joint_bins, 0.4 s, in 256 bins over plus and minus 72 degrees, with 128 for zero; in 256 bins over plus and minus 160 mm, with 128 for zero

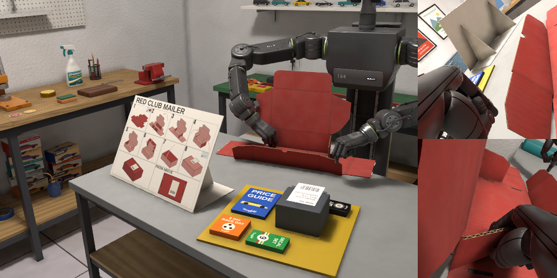R joints 82 59 -111 91 132 -58 -63, 423 -233 24, -34 4 -94, 17 99 -2, 0, tips -1 47 98, 18 39 102, 7 49 106, -9 36 47, -18 36 42. L joints 71 46 -92 99 63 -20 14, 562 75 71, 21 -26 -94, -61 71 -34, 0, tips 18 -37 68, 15 -40 104, 5 -36 63, -8 -34 55, -19 -32 50. Torso joints 738. Base. Camera 1831 447 645, -77 -53 -36, -56 83 -4

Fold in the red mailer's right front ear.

128 128 128 128 128 128 128 0 128 128 128 128 128 128 128 128 128 128 128 128 128 128 128 111 135 139 144 102 124 142 0 128 128 128 128 128 128 128 128 128 128 128 128 128 128 128 128 128 128 128
